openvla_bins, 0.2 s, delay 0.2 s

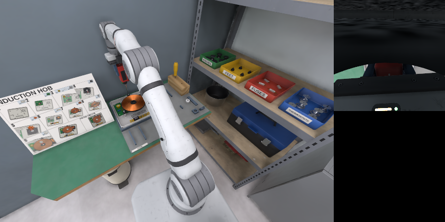R -274 -235 774, 0 67 75, 79 -46 41, 42. Base. Camera 648, 0 -66 -75

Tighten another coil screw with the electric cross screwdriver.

128 128 128 128 128 128 48 128 128 128
